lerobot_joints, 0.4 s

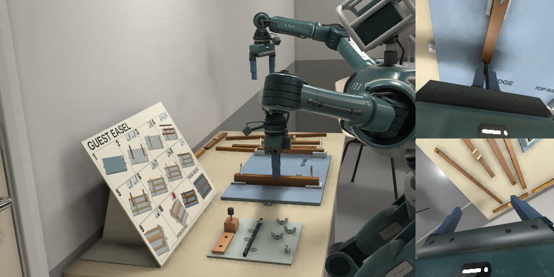R joints 139 50 -126 71 -64 104 -141, 480 -404 1053, 0 -1 -100, 42 91 -1, 110. L joints 113 39 -114 126 -80 73 80, 347 130 832, 0 0 -100, -1 -100 0, 6. Torso joints 255. Base. Camera 111 1533 1323, 29 -92 -26, -96 -29 -6
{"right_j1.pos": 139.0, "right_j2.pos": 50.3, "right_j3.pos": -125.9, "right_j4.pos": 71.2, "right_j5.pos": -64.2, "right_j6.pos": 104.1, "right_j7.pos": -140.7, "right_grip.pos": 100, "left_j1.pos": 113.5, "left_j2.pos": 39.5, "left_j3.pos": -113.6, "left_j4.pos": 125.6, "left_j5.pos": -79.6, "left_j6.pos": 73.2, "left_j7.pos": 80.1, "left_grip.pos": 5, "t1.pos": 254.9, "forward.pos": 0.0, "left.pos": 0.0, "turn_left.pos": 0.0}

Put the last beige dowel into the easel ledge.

{"right_j1.pos": 139.0, "right_j2.pos": 50.2, "right_j3.pos": -125.9, "right_j4.pos": 71.1, "right_j5.pos": -64.2, "right_j6.pos": 104.1, "right_j7.pos": -140.8, "right_grip.pos": 100, "left_j1.pos": 113.3, "left_j2.pos": 39.6, "left_j3.pos": -113.6, "left_j4.pos": 125.5, "left_j5.pos": -79.6, "left_j6.pos": 73.2, "left_j7.pos": 79.9, "left_grip.pos": 19, "t1.pos": 254.9, "forward.pos": -0.2, "left.pos": 0.2, "turn_left.pos": 0.0}
